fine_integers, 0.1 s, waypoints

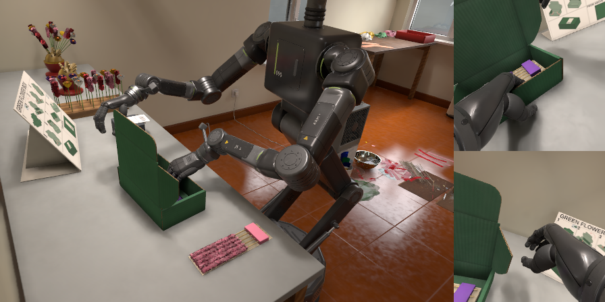R 645 -157 940, 36 40 -84, 91 7 41, 22, tips 15 29 124, 21 66 125, 4 66 125, -13 66 121, -27 68 109. L 457 -26 780, 13 -33 -94, -99 -5 -12, 18, tips 15 -30 124, 21 -63 125, 4 -63 125, -12 -62 120, -28 -66 109. Base. Camera 732 873 1439, -40 -77 -50, -90 43 6
64527,-15685,94034,19529,22876,8787,2189,1516,2873,12414,2078,6552,12498,436,6574,12530,-1274,6594,12144,-2706,6844,10950,45677,-2554,77997,21179,-20624,4939,1760,1530,-3036,12417,2092,-6275,12529,375,-6316,12543,-1210,-6229,12040,-2802,-6588,10944,0,0,0

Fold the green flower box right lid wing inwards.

64445,-15132,93957,19588,22930,8835,2206,1518,2871,12430,2077,6564,12502,389,6558,12535,-1275,6546,12145,-2706,6865,10948,45284,-2616,76719,21046,-20478,4685,1603,1546,-3032,12417,2032,-5780,12369,371,-6330,12553,-1509,-7776,12639,-2799,-6593,10943,75,42,4
